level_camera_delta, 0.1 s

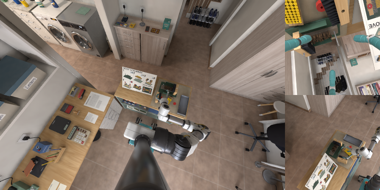R 232 983 384, 17 67 72, -52 -56 64, 104, tips 0 -58 199, 51 29 199, -51 29 199. Base. Camera 1185, 0 93 36, 100 0 0

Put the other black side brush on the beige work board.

R541495518512544544499t500500500i500500500m500500500 B500500500
